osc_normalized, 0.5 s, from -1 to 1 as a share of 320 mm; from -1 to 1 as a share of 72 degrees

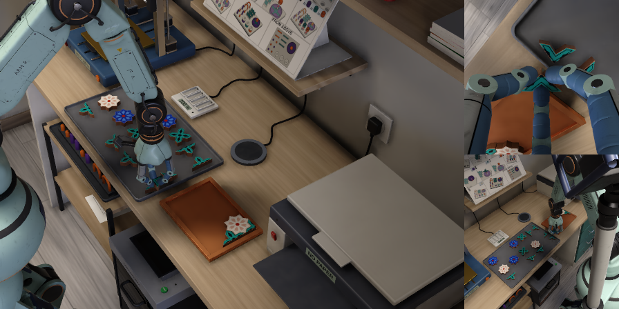R 361 -101 62, 0 1 -100, 96 27 0, 11, tips 0 -14 146, 12 7 146, -11 6 147. Base. Camera -239 -1265 1372, 43 59 -68, 82 -57 3

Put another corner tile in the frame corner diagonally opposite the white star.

[0.041, -0.149, -0.069, -0.006, 0.003, 0.007, 1.00, 0.000, 0.000, 0.000, 0.000, 0.000, 0.000, 0.000, 0.000, 0.000, 0.000, 0.000, 0.000]
